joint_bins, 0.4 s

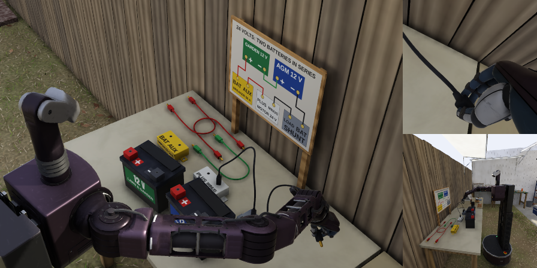R joints 87 53 -110 64 78 -45 51, 598 -395 950, -8 14 -99, 87 -47 -14, 12, tips 13 28 104, 19 53 105, 5 53 105, -8 33 49, -18 33 45. Torso joints 740. Base. Camera -298 -782 2115, 55 52 -65, 69 -73 0

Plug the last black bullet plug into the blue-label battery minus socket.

139 186 156 185 165 134 110 0 128 128 128 128 128 128 128 128 128 128 129 127 128 129 128 128 128 128 128
